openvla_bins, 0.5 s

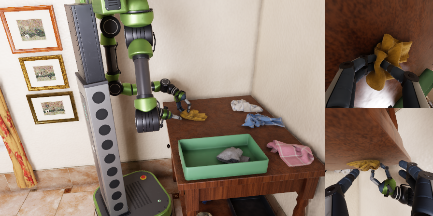R 63 55 1529, 44 17 88, -87 -17 46, 89, tips 0 -54 145, 12 52 147, -12 53 146. L 167 24 1661, 45 88 12, 70 -27 -67, 6, tips 0 10 142, 12 -13 144, -12 -13 144. Base. Camera 1542, -5 -90 -43

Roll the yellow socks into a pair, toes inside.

128 128 128 128 128 128 180 128 128 128 128 128 128 128 128 128 129 128 127 122 131 122 21 128 131 130 128 126 129 128 126 129 128 128 128
